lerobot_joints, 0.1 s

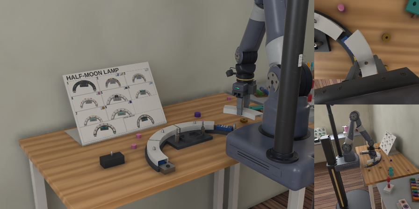R joints 18 28 122 0 29 -35, 332 -86 89, 0 0 -100, 30 -95 0, 43. Torso joints 580. Base. Camera -697 984 612, 80 -51 -32, -55 -84 -1
{"j1.pos": 17.5, "j2.pos": 28.3, "j3.pos": 122.4, "j4.pos": -0.3, "j5.pos": 29.1, "j6.pos": -34.8, "grip.pos": 39, "t1.pos": 580.5, "forward.pos": 0.0, "left.pos": 0.0, "turn_left.pos": 0.0}

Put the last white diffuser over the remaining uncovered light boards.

{"j1.pos": 9.9, "j2.pos": 31.2, "j3.pos": 124.4, "j4.pos": 1.2, "j5.pos": 24.4, "j6.pos": -33.0, "grip.pos": 36, "t1.pos": 580.5, "forward.pos": 0.2, "left.pos": -0.2, "turn_left.pos": 0.0}
